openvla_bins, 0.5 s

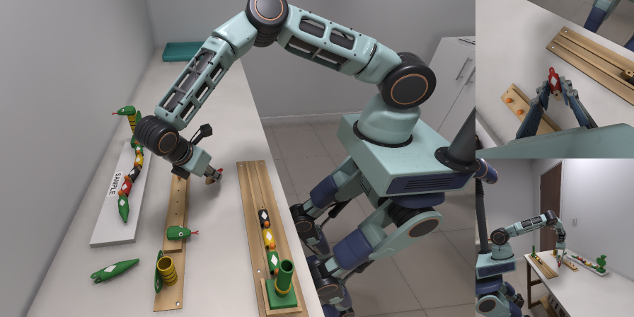R -78 48 767, 31 34 89, 84 34 -42, 26. Base. Camera 589, -1 -77 -63

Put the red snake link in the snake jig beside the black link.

146 125 122 107 177 196 44 128 128 128
